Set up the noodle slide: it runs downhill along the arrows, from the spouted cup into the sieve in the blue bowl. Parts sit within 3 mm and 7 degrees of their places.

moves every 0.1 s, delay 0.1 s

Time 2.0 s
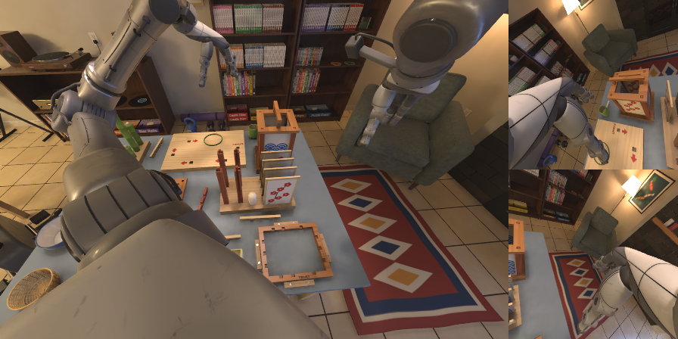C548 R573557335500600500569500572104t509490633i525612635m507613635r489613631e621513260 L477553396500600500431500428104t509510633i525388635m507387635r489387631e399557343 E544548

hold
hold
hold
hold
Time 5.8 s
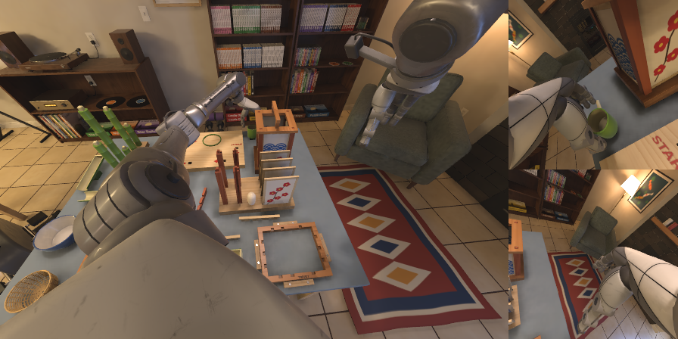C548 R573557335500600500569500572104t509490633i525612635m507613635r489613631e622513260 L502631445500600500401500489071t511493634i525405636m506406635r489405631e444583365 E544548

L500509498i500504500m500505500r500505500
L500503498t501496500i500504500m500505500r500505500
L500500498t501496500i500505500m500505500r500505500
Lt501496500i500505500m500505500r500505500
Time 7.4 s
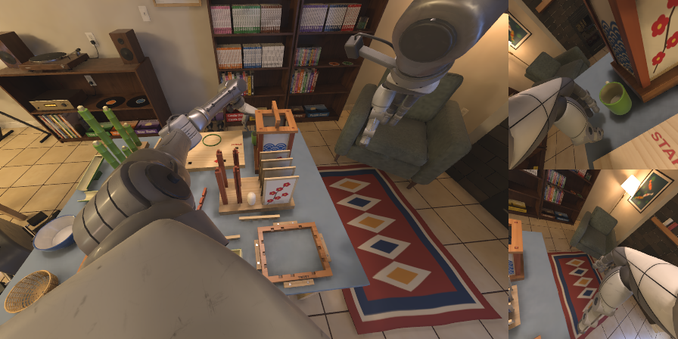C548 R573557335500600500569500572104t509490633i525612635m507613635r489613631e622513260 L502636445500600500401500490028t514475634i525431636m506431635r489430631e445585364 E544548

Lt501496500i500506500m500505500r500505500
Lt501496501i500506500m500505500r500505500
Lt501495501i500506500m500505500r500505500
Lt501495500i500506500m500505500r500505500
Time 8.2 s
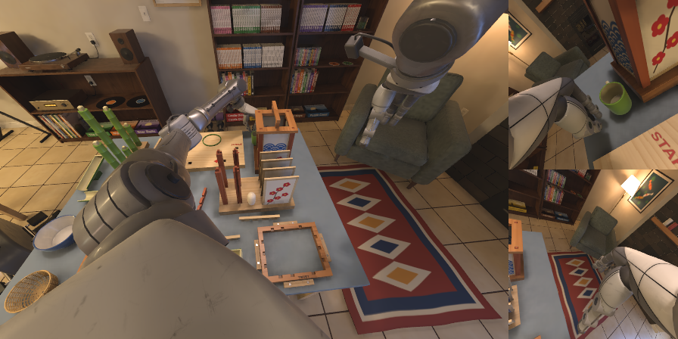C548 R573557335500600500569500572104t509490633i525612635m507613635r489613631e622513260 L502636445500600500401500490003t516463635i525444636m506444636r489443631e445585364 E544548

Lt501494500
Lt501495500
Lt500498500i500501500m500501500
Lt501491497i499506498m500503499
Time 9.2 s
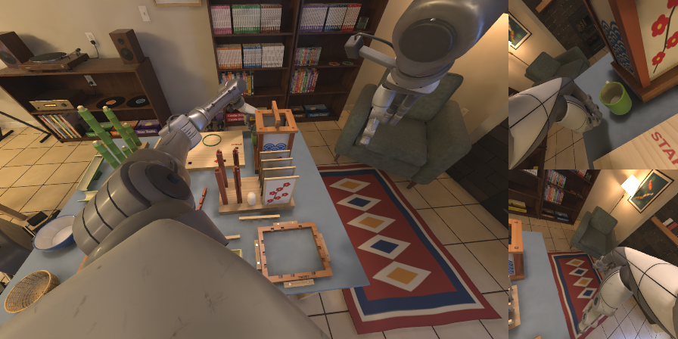C548 R573557335500600500569500572104t509490633i525612635m507613635r489613631e622513260 L502636445500600500401500490000t518455634i526445635m506446635r489444631e445585364 E544548

hold
hold
L500491498t500501500i500498501m500496501r500496501
L500484498t497517502i503482503m501480503r499482503
L500481498t495532501i503464502m501459503r500464501
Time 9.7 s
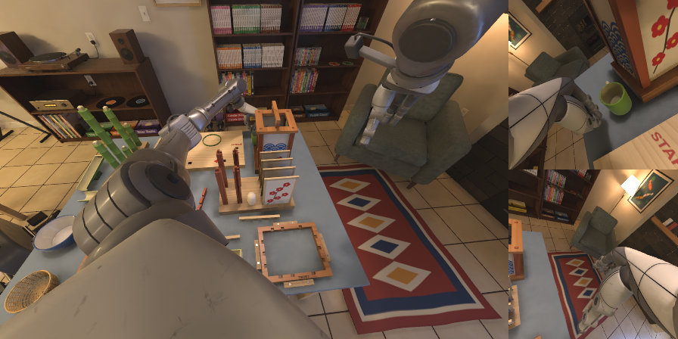C548 R573557335500600500569500572104t509490633i525612635m507613635r489613631e622513260 L502635445500600500401500490000t517456634i525444636m506446635r489444632e445585364 E544548

L500481498t494535499i501466499m500461499r500463499
L500481497t496526498i498480498m499476497r500475497
L501482495i497488497m499491497
L503487490i498493499
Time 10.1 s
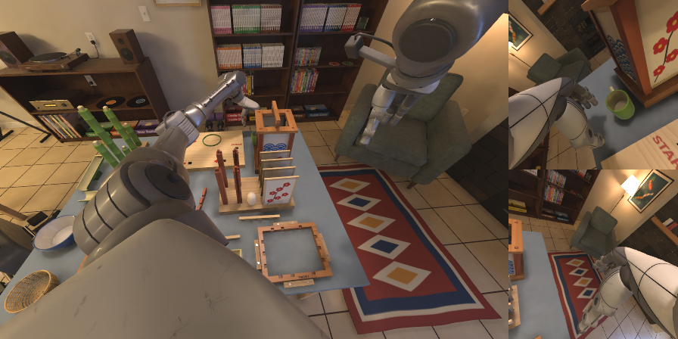C548 R573557335500600500569500572104t509490633i525612635m507613635r489613631e622513260 L502628445500600501401500490063t512488635i527411637m507406637r489407633e443582365 E544548

L505493485
L506497482
L507498482
L507499482
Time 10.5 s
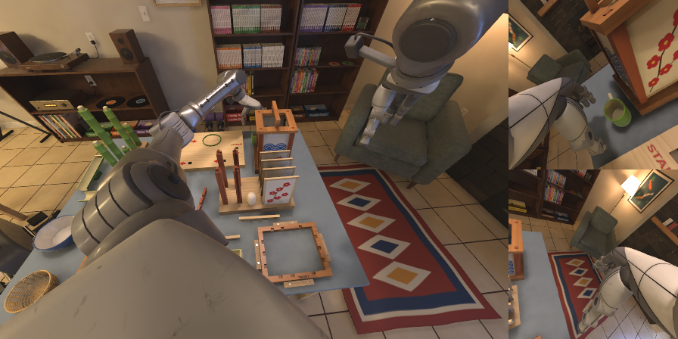C548 R573557335500600500569500572104t509490633i525612635m507613635r489613631e622513260 L504624440500600501401500490079t511497634i525402636m506402635r489401631e438583363 E544548

L506499482
L506499483
L505499485
L503498490
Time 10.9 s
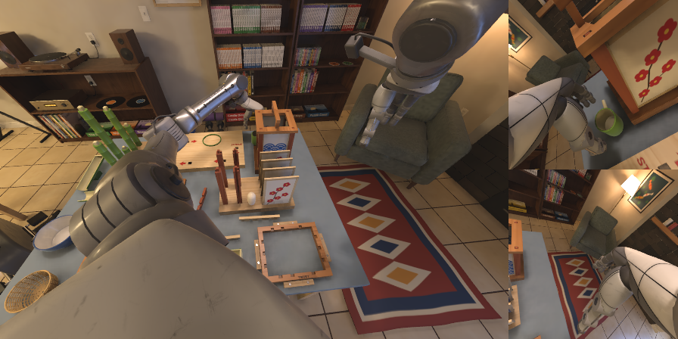C548 R573557335500600500569500572104t509490633i525612635m507613635r489613631e622513260 L507624433500600501401500490079t511497634i525402636m506402635r489401631e434585361 E544548

hold
hold
hold
L501508499499499500500t501495500i500503500m500504500r500504500
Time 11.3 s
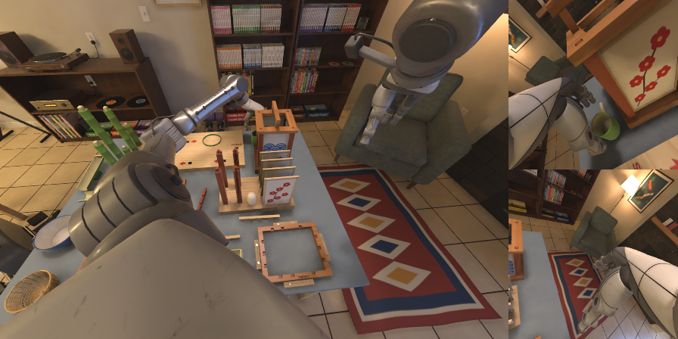C548 R573557335500600500569500572104t509490633i525612635m507613635r489613631e622513260 L508624431500600500401500490079t511497634i525402636m506402635r489401631e433585360 E544548

L501518500t501494500i500504500m500505500r500505500
L501522500t501494500i500504500m500505500r500505500
L500521499t501495500i500504500m500505500r500505500
L500516498t501495500i500504500m500505500r500505500
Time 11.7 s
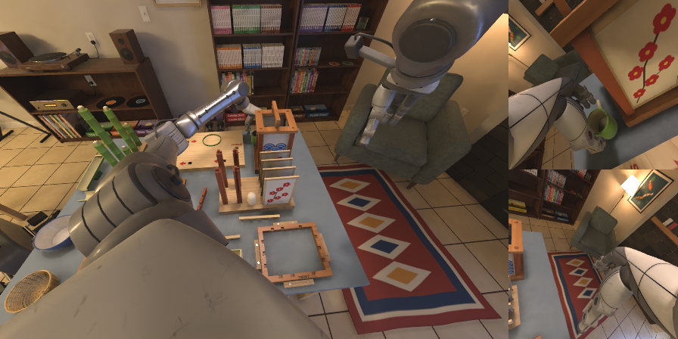C548 R573557335500600500569500572104t509490633i525612635m507613635r489613631e622513260 L508631431500600499401500489070t512491634i525406636m506406635r489406631e434588359 E544548

L500510498t501495500i500504500m500505500r500505500
L499504499t501495500i500505500m500505500r500505500
Lt501496500i500505500m500505500r500505500
L500499498t501496500i500505500m500505500r500505500
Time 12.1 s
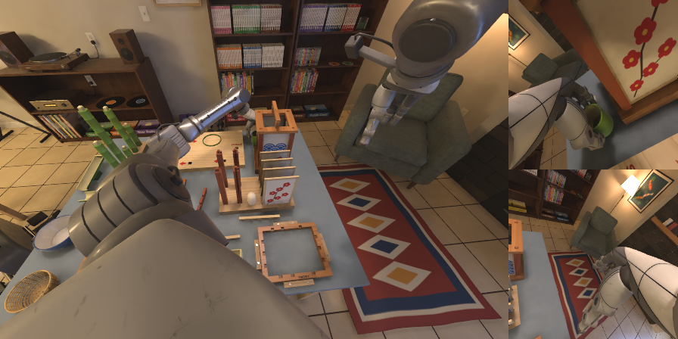C548 R573557335500600500569500572104t509490633i525612635m507613635r489613631e622513260 L508636431500600499401500489058t513486634i525411636m506412635r489412631e435591358 E544548

Lt501496500i500505500m500505500r500505500
Li500505500m500505500r500505500
Lt500501500i500505500m501500500r500505500
Li500505500m500499500r500505500
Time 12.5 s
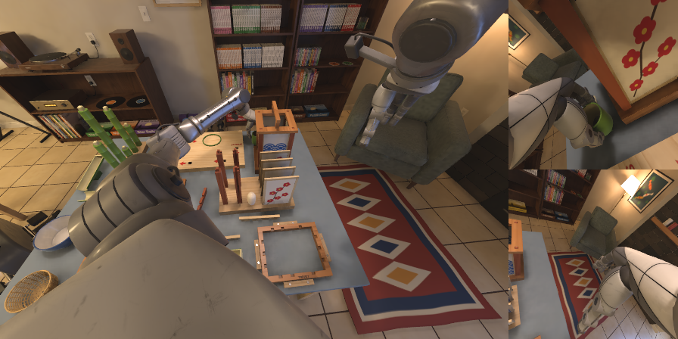C548 R573557335500600500569500572104t509490633i525612635m507613635r489613631e622513260 L508636431500600499401500489050t513483634i525417636m506417636r489418631e435591358 E544548

Lt500494500i500502500m500502500
Lt501484498i500506499m500505499
Lt502475496i499510498m500507498
Lt502476495i499512497m500507498
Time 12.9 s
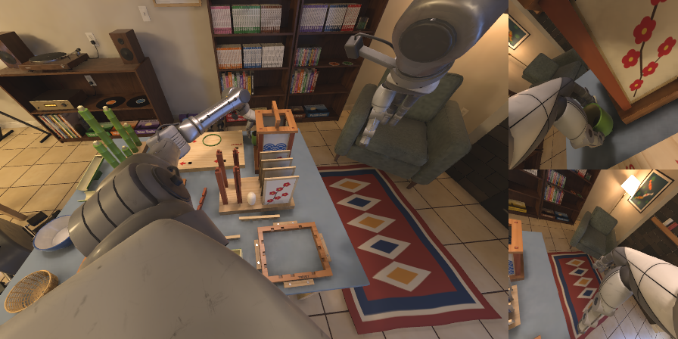C548 R573557335500600500569500572104t509490633i525612635m507613635r489613631e622513260 L508636431500600499401500489048t513482634i525418636m506417636r489423631e435591358 E544548

Lt502476495i499514497m500510498r500501500
Lt502477495
L500498499t502477495r500501500
L500497499t502477495
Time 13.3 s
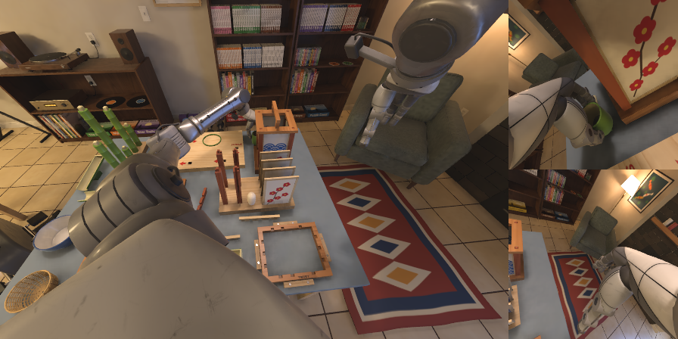C548 R573557335500600500569500572104t509490633i525612635m507613635r489613631e622513260 L508636431500600499401500489046t513481634i526419635m507417636r489424631e435591358 E544548

L500490499t502477495
L500482499t502477495
L500475498t502477495
L498471498t502477495
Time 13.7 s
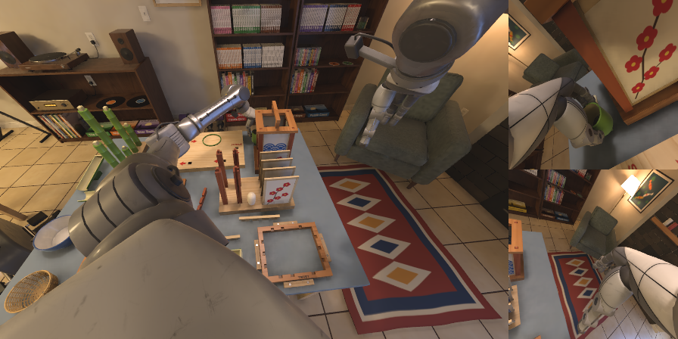C548 R573557335500600500569500572104t509490633i525612635m507613635r489613631e622513260 L508633431500600499401500489046t513481634i526419635m507417636r489424631e435589359 E544548

L487469501500501499500t502477495i498514497
L474470504500502499500t502477495
L460481506500503500500t502477495
L451493507500503500500t502477495
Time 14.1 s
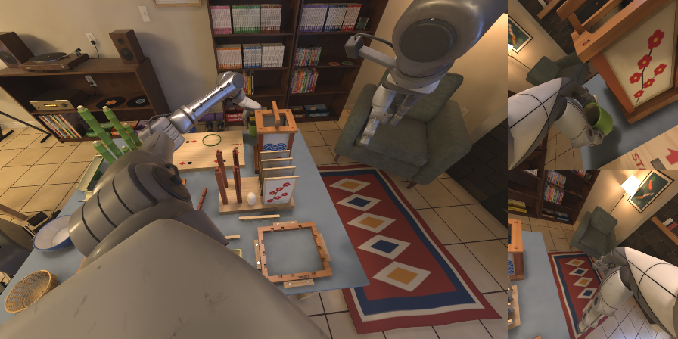C548 R573557335500600500569500572104t509490633i525612635m507613635r489613631e621513260 L502621432501600500400501490046t513481634i525419635m507417636r489424631e430583360 E544548

L447499507500503500500t502477495
L447499506500504501500t502477495
L447499504499504501500t502477495
L447498501499504500500t502477495
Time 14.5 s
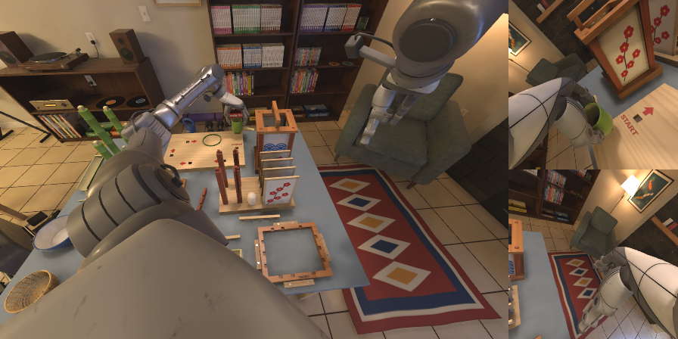C548 R573557335500600500569500572104t509490633i525612635m507613635r489613631e622513260 L480619435501600500400501496046t513481634i525419635m507417636r489424631e423578357 E544548

L447499496500505500500t502477495
L448498491500505501500t502477495
L450499482500506501500t502477495
L454498473500506501500t502477495e471490482
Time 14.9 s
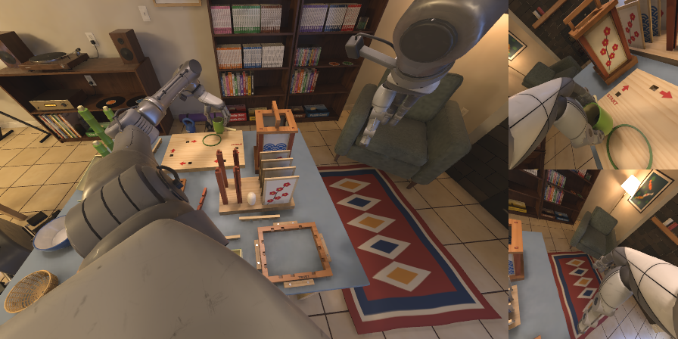C548 R573557335500600500569500572104t509490633i525612635m507613635r489613631e622514260 L457619434501600499400501503046t513481634i525419635m507417636r489424631e415574354 E544548

L463499463500506501500t502477495
L472498455500506501500t502477495
L482499449499506501500t502477495
L490499446499505500500t502477495
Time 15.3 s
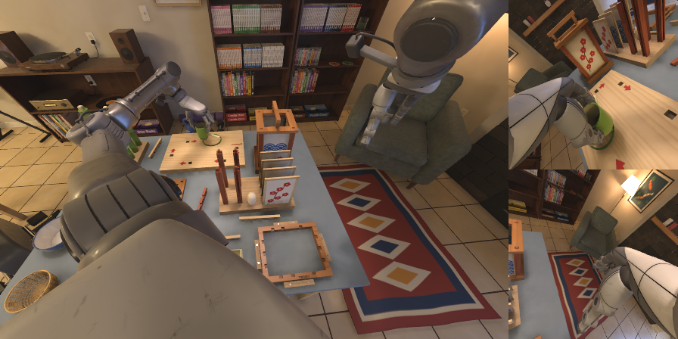C548 R574557335500600500569500572104t509490633i525612635m507613635r489613631e622513260 L441619420500600501401500512046t513481634i525419635m507417636r489424631e399571341 E544548

L496499445499505500500t502477495
L500500444498504500500t502477495
L504500444498504500500t502477495
L507499444499504500500t502477495
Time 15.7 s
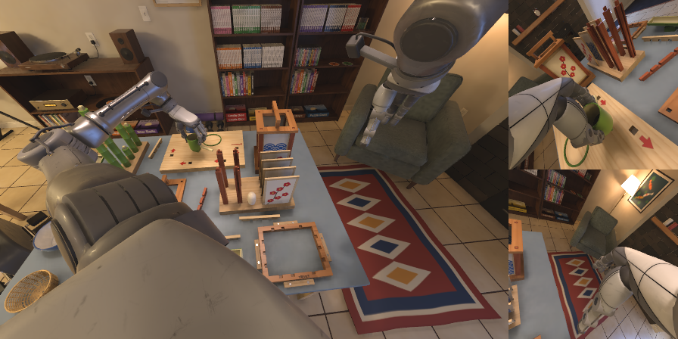C548 R574557336500600500569500572104t509490633i525612635m507613635r489613631e622514260 L438619400500600501402500519046t513481634i525419635m507417636r489424631e386573324 E544548

L508499444499504500500t502477495e484507464
L508502447499504499500t502477495e487506467
L507514458499503499500t503477495
L506525470t503477495
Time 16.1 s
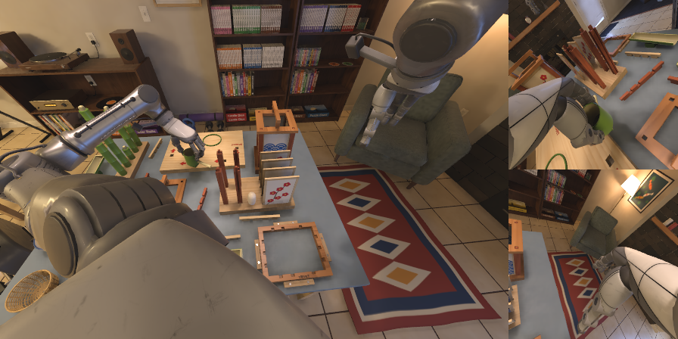C548 R574557336500600500569500572104t509490633i525612635m507613635r489613631e622514260 L441619377499600500403499524046t513481634i525419635m507417636r489424631e379576307 E544548

L504527484t503477495
L501522494t503477495
L501512498t503477495
Lt503477495
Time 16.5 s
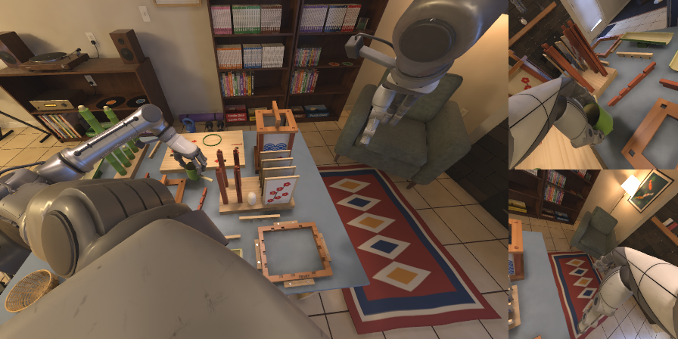C548 R574557336500600500569500572104t509490633i525612635m507613635r489613631e622514261 L443630367500600500403500526046t513481634i525419635m507417636r489424631e378581301 E544548

Lt503477495
Lt503477495
Lt503477495
L499501499t503477495
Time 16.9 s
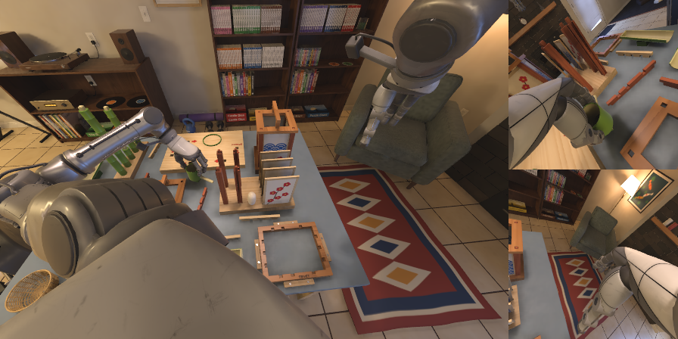C548 R574557336500600500569500572104t509490633i525612635m507613635r489613631e622514261 L443631367500600500403500526046t513481634i525419635m507417636r489424631e378581301 E544548

L499504499t503477495
L500505498t503477495
L500504498t503477495
L500504499t503477495
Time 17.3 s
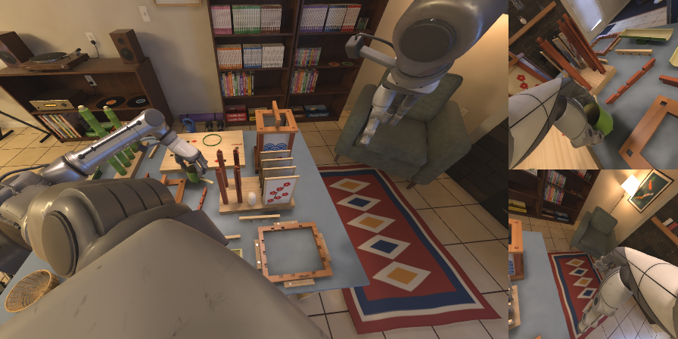C548 R574557336500600500569500572104t509490633i525612635m507613635r489613631e622514260 L443633367500600499403500526046t513481634i525419635m507417636r489424631e378582301 E544548

L500504499t503477495
L500504499501501499500t503477495
L500504498t503477495
L500504498500500500500t503477495
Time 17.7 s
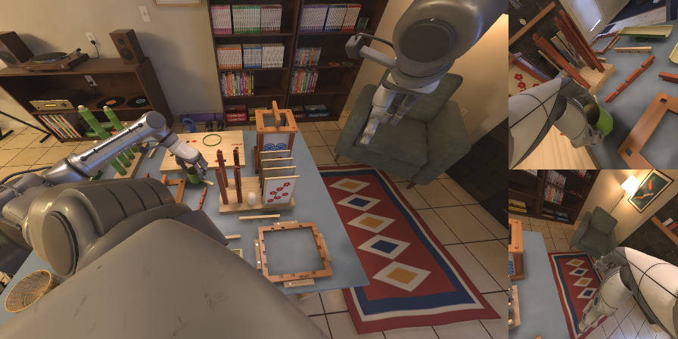C548 R574557336500600500569500572104t509490633i525612635m507613635r489613631e622514260 L443635367501600500404501527046t513481634i525419635m507417636r489424631e379583300 E544548

L500503499t503477495
L500501499t503477495
Lt503477495
L500499499t503476495
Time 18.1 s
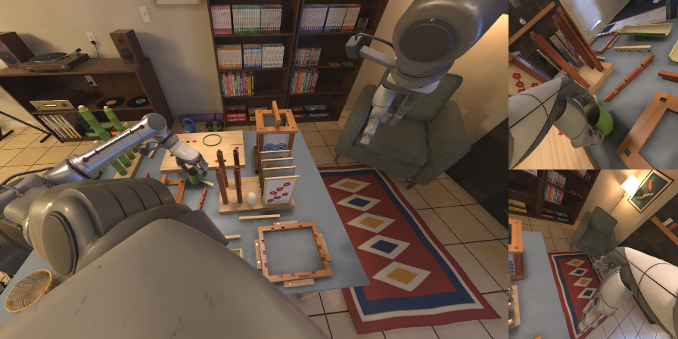C548 R574557336500600500569500572104t509490633i525612635m507613635r489613631e622514261 L443637367501600500404501527046t513481634i525419635m507418636r489424631e379584300 E544548

Lt503476495
Lt503476495
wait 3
Lt501488498i499507499m500505499
L500498499t500499500i500501500m500501500
L500499499t500501500i500499500m500499500r500499500
hold
Lt500500499i500499500m500499500r500498500
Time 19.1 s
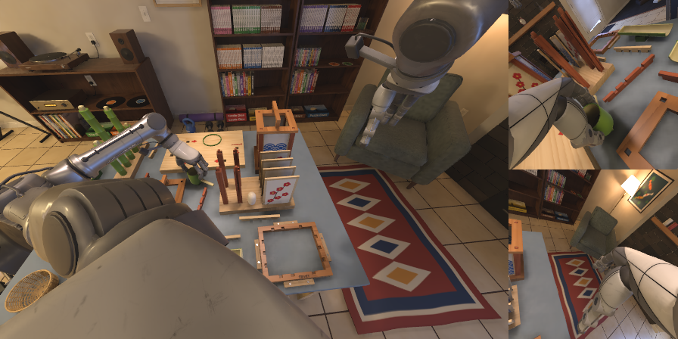C548 R574557336500600500569500572104t509490633i525612635m507613635r489613631e622514261 L443636367501600500404501527049t513483634i525418635m507417636r489424631e379584300 E544548

L500497499t500501500i500499500m500499500r500498500
L500493499t499504500i500495500m500495500r500494500
L501488498t499507500i500491500m500492500r500488500
L501480498t499509500i499489500m500490500r500485500
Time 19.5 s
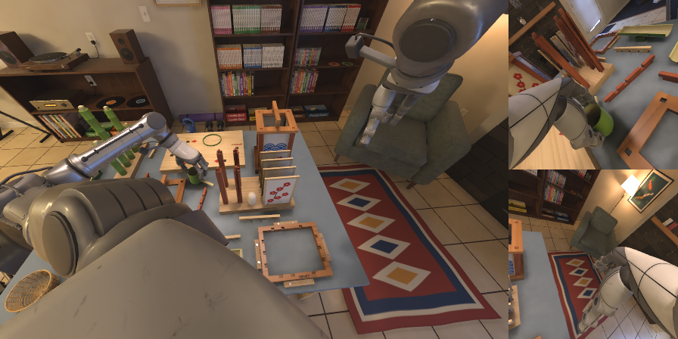C548 R574557336500600500569500572104t509490633i525612635m507613635r489613631e622514260 L443635367501600500404501527053t513485634i526416635m507415636r489421631e379584300 E544548

L500474499t498510500i499489500m500490500r500484500
L499476499t499506500
L500481499i500497500
L500489498t500501500
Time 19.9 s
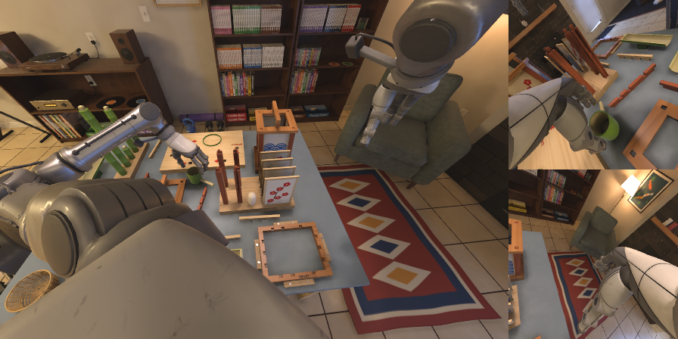C548 R574557336500600500569500572104t509490633i525612635m507613635r489613631e622514261 L443626367501600500404501527077t511495634i525403635m507403636r489403631e378580301 E544548

hold
L500499499
hold
hold
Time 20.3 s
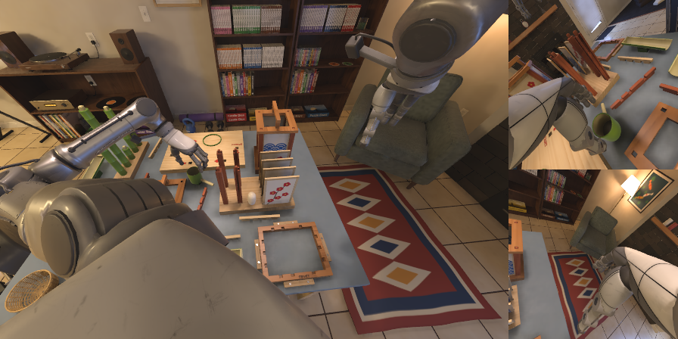C548 R574557336500600500569500572104t509490633i525612635m507613635r489613631e622514261 L443624367501600500404501527078t511496634i525402635m507402636r489401631e377579301 E544548

hold
B500500502
B501500510
B502501520
B502501531
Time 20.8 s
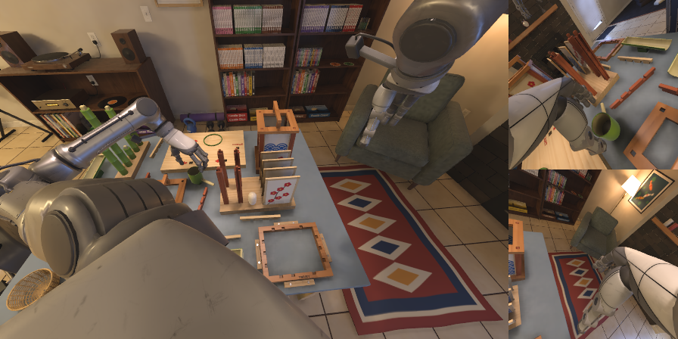C548 R574557336500600500569500572104t509490633i525612635m507613635r489613631e622514261 L443623367501600500404501527078t511496634i525402635m507402636r489401631e377579301 E544548

B503502541
B504502550
B504503557
B504503564
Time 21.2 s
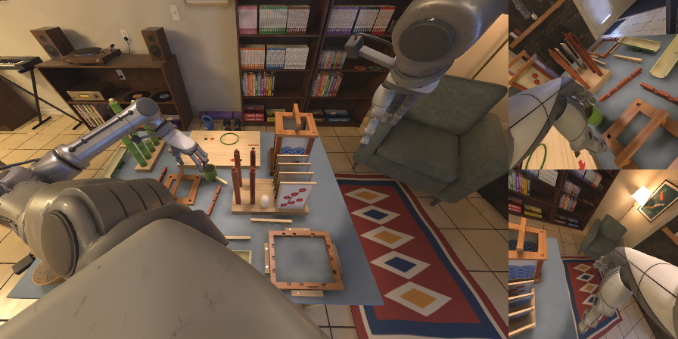C548 R573557336500600500569500572104t509490633i525612635m507613635r489613631e621514264 L442624367501600500404501527078t511496634i525402635m507402636r489401631e376579299 E544548

B505503570
B505503575
B505503577
B506503578
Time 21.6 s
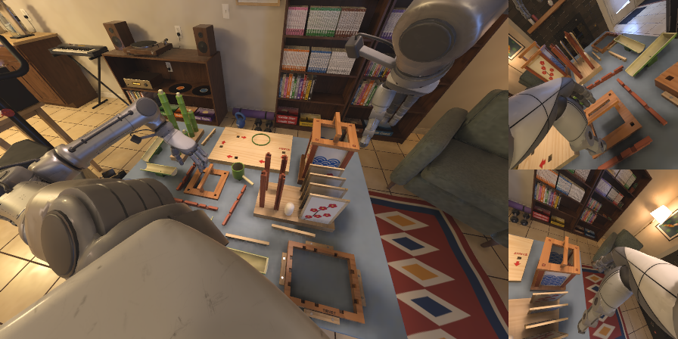C548 R573557336500600500569500572104t509490633i525612635m507613635r489613631e622514261 L443624367501600500404501527078t511496634i525402635m507402636r489401631e377579301 E544548

B506503578
B506504578
B505504573
B505503569
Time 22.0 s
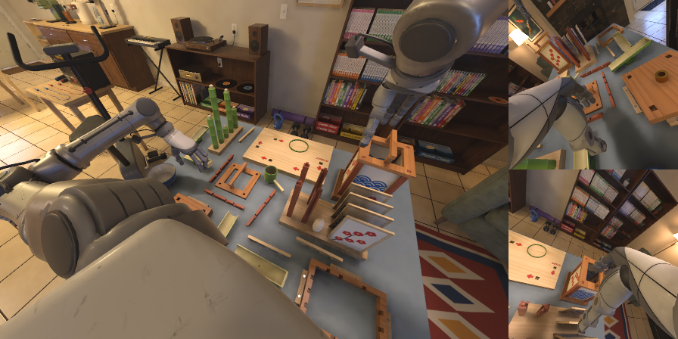C548 R574557336500600500569500572104t509490633i525612635m507613635r489613631e622514261 L443624367501600500404501527078t511496634i525402635m507402636r489401631e377579301 E544548

B504502563
B504502556
B503502547
B503502538
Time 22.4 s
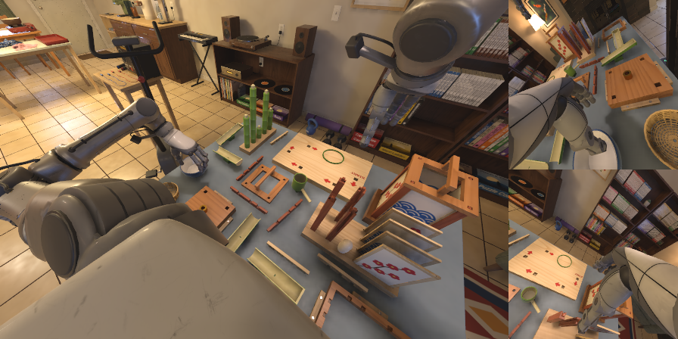C548 R574557336500600500569500572104t509490633i525612635m507613635r489613631e622514260 L443624367501600500404501527078t511496634i525402635m507402636r489401631e378579301 E544548

B502501528
B501501518
hold
hold
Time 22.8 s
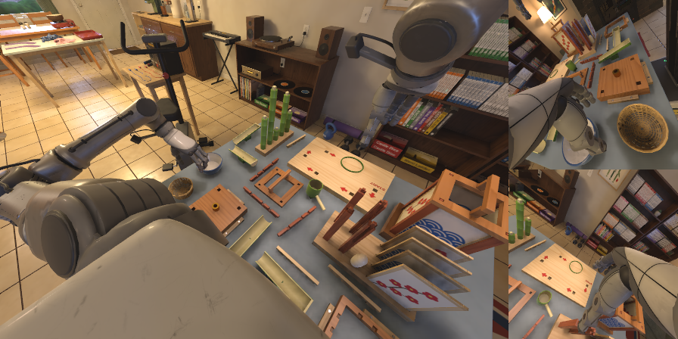C548 R574557336500600500569500572104t509490633i525612635m507613635r489613631e622514260 L443624367501600500404501527078t511496634i525402635m507402636r489401631e378579301 E544548

hold
hold
hold
hold
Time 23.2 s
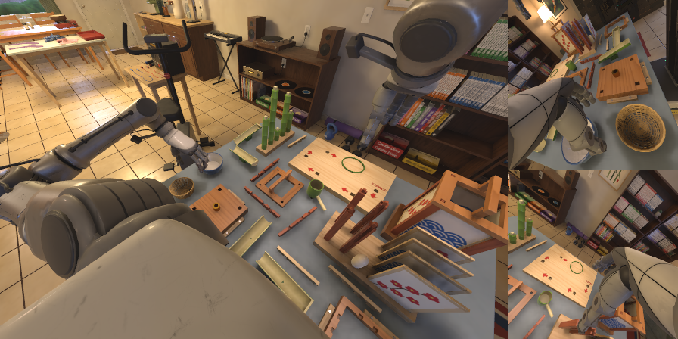C548 R574557336500600500569500572104t509490633i525612635m507613635r489613631e622514261 L443624367501600500404501527078t511496634i525402635m507402636r489401631e377579301 E544548

E492502
E468507
E436513
E408519
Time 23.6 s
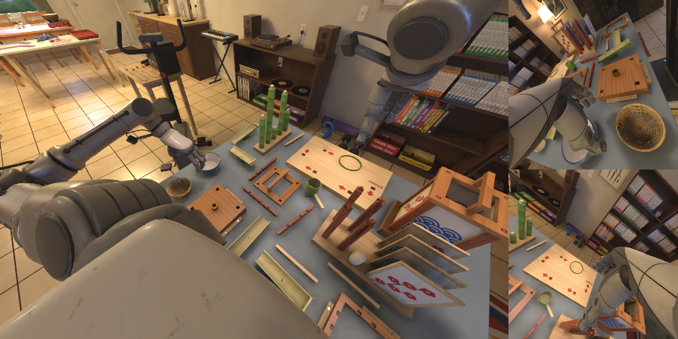C549 R570557338500600500566500575104t509490633i525612635m507613635r489613631e621514265 L437623364501600500403501523078t511496634i525402635m507402636r489401631e375579296 E542549

E397521
E406520
E434514
hold
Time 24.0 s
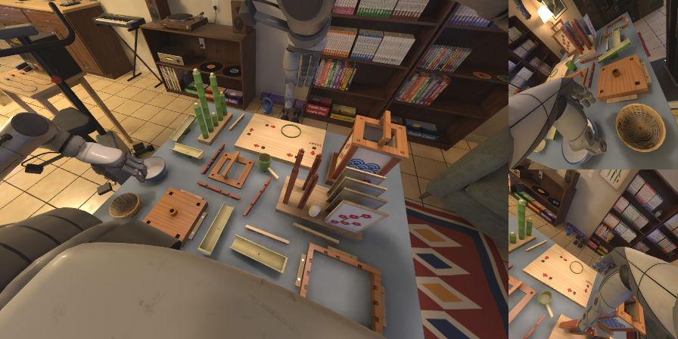C553 R529556355500600500536500593104t509490633i525612635m507613635r489613631e603512304 L396622333501600500401501488078t511496634i525402635m507402636r489401631e361577248 E522553

hold
hold
hold
hold
